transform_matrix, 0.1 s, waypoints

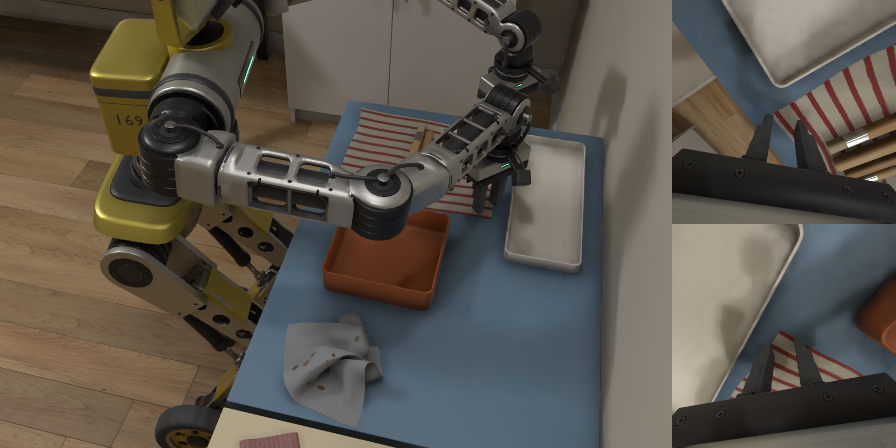R 525 -29 29, 0 0 -100, -80 -60 0, 26. L 560 196 29, 0 0 -100, -78 -63 0, 27. Base. Camera 377 -963 939, -9 68 -73, 99 12 -1
right matrix: 0.600 -0.800 -0.003 0.525 -0.800 -0.600 -0.001 -0.029 -0.001 0.003 -1.000 0.029; gripper: 0.026
left matrix: 0.628 -0.778 0.001 0.560 -0.778 -0.628 -0.002 0.196 0.003 0.001 -1.000 0.029; gripper: 0.027
base: 0.000 0.000 0.000

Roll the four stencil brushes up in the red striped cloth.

right matrix: 0.604 -0.797 0.000 0.526 -0.797 -0.604 0.000 -0.029 0.000 0.000 -1.000 0.010
left matrix: 0.638 -0.770 0.003 0.560 -0.770 -0.638 -0.003 0.195 0.004 0.000 -1.000 0.011
